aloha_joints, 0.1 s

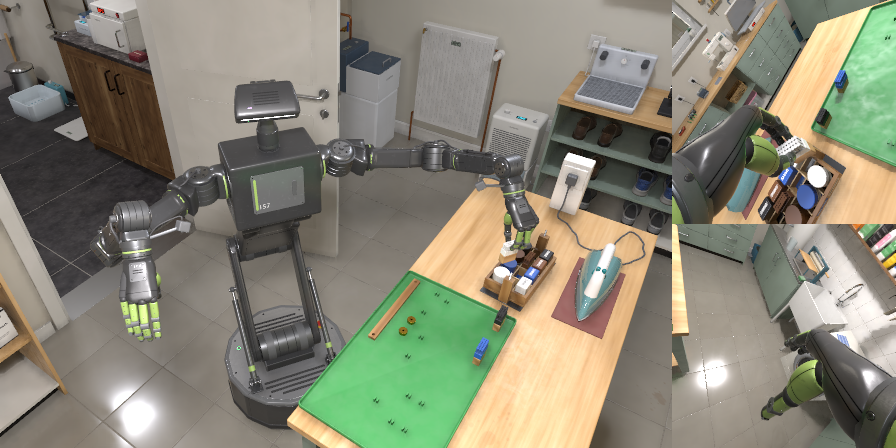R joints 86 56 -39 89 62 -106 26, 521 -396 350, 0 0 -100, 99 -16 0, 96, tips 15 -12 123, 21 106 124, 4 106 125, -13 107 122, -28 104 102. L joints 66 77 -40 71 82 -76 -11, 491 586 226, 1 1 -100, -100 -1 -1, 16, tips 16 -31 124, 24 -62 126, 6 -62 125, -10 -43 56, -22 -42 51. Torso joints 431. Base. Camera 1384 -305 1256, -72 28 -64, 36 93 0
[1.158, 1.351, -0.701, 1.240, 1.438, -1.330, -0.188, 0.16, 0.016, -0.031, 0.124, 0.024, -0.062, 0.126, 0.006, -0.062, 0.125, -0.010, -0.043, 0.056, -0.022, -0.042, 0.051, 1.499, 0.977, -0.682, 1.547, 1.079, -1.842, 0.456, 1.00, 0.015, -0.012, 0.123, 0.021, 0.106, 0.124, 0.004, 0.106, 0.125, -0.013, 0.107, 0.122, -0.028, 0.104, 0.102, 0.431, 0.000, 0.000, 0.000]

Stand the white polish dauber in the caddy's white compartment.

[1.161, 1.355, -0.712, 1.252, 1.343, -1.317, -0.028, 0.01, 0.017, -0.041, 0.121, 0.022, -0.056, 0.123, 0.006, -0.057, 0.123, -0.011, -0.042, 0.056, -0.022, -0.042, 0.051, 1.499, 0.977, -0.682, 1.547, 1.079, -1.842, 0.456, 1.00, 0.015, -0.012, 0.123, 0.021, 0.106, 0.124, 0.004, 0.106, 0.125, -0.013, 0.107, 0.122, -0.028, 0.104, 0.102, 0.431, 0.000, 0.000, 0.000]
